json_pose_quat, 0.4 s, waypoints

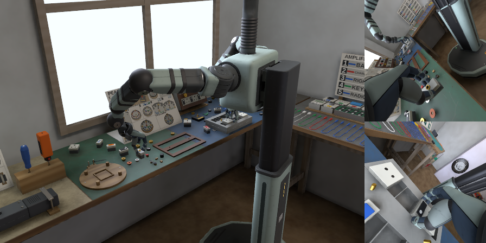R 283 -321 52, -1 -1 -100, -98 19 0, 39, tips 13 12 104, 20 64 105, 6 64 105, -8 36 47. L 394 338 107, -1 -1 -100, 18 98 -1, 16, tips 12 -25 104, 19 -54 105, 5 -54 104, -8 -36 47. Base. Camera -527 1239 800, 55 -73 -40, -80 -59 -2
{"right": {"position": [0.283, -0.321, 0.052], "rotation": [0.005, 0.637, -0.771, 0.002], "gripper": 0.039, "thumb": [0.013, 0.012, 0.104], "index": [0.020, 0.064, 0.105], "middle": [0.006, 0.064, 0.105], "ring": [-0.008, 0.036, 0.047]}, "left": {"position": [0.394, 0.338, 0.107], "rotation": [0.002, -0.089, -0.996, 0.003], "gripper": 0.016, "thumb": [0.012, -0.025, 0.104], "index": [0.019, -0.054, 0.105], "middle": [0.005, -0.054, 0.104], "ring": [-0.008, -0.036, 0.047]}, "base": [0.000, 0.000, 0.000]}

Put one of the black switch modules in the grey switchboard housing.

{"right": {"rotation": [0.005, 0.636, -0.771, 0.001], "gripper": 0.041, "thumb": [0.013, 0.011, 0.104], "index": [0.020, 0.066, 0.105], "middle": [0.005, 0.064, 0.105], "ring": [-0.008, 0.035, 0.048]}, "left": {"position": [0.394, 0.337, 0.108], "gripper": 0.001, "thumb": [0.016, -0.057, 0.090], "index": [0.017, -0.038, 0.099], "middle": [0.004, -0.039, 0.097], "ring": [-0.008, -0.035, 0.047]}}
